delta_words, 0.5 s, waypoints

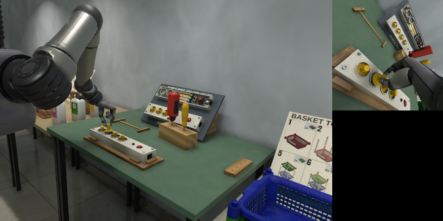R -236 341 1006, 9 99 -11, 79 0 61, 3, tips 13 29 104, 13 52 105, 6 37 53, -8 36 47. Base. Camera 433, 1 26 97, 100 -5 0

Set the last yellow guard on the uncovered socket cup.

R left 1 down 7 away 1 tipaway 1 tipright 3 close 3t501511496i502489496m500500500r500500500
